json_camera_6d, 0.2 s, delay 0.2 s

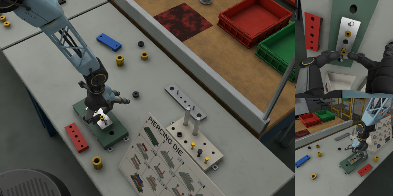R -188 73 1417, 0 59 80, 68 -59 44, 20, tips 0 -23 158, 30 120 161, 0 20 160, -30 120 161. Base. Camera 2118, 0 -59 -80
{"arm": {"position": [-0.188, 0.073, 1.417], "rotation": [-0.737, -0.546, 0.399, 0.676, -0.592, 0.440], "gripper": 0.020, "thumb": [0.000, -0.023, 0.158], "index": [0.030, 0.120, 0.161], "middle": [0.000, 0.020, 0.160], "ring": [-0.030, 0.120, 0.161]}, "base": [0.000, 0.000, 0.000]}

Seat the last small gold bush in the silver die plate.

{"arm": {"position": [-0.188, 0.074, 1.418], "rotation": [-0.737, -0.546, 0.399, 0.676, -0.591, 0.440], "gripper": 0.010, "thumb": [0.000, -0.017, 0.158], "index": [0.030, 0.124, 0.157], "middle": [0.000, 0.016, 0.160], "ring": [-0.030, 0.125, 0.156]}, "base": [0.000, 0.000, 0.000]}
